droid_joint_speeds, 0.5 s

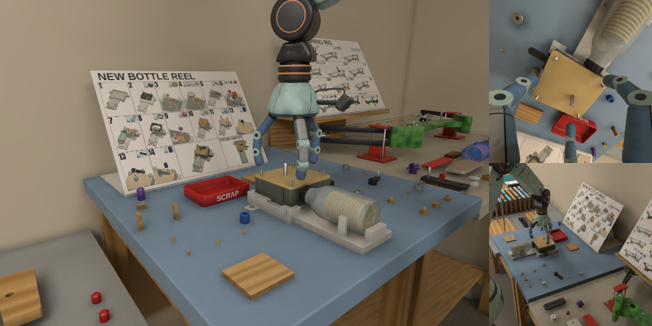R joints -26 18 114 -5 41 -60, 385 192 88, 1 0 -100, 0 100 0, 110, tips 0 -62 147, 55 32 147, -55 32 147. Torso joints 283. Base. Camera -22 610 243, 77 -58 -26, -60 -80 -1

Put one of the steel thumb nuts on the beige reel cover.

[0.24, -0.28, 0.29, 0.04, -0.02, -1.07, 0.45, 0.000, 0.014, -0.001, -0.029, -0.018, 0.000, 0.029, -0.018, 0.000, 0.000, 0.000, 0.000, 0.000]
